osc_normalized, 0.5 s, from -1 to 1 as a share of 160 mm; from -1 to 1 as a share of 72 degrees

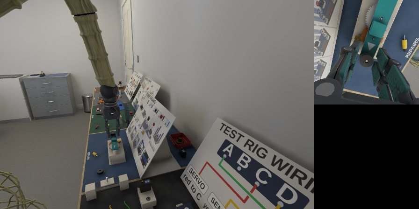R 624 -122 95, -1 -1 -100, -96 28 1, 34. Camera 357 -850 520, 58 74 -34, 79 -61 1

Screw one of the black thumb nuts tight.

[-0.003, 0.002, -0.003, 0.011, 0.008, 0.804, 0.39]
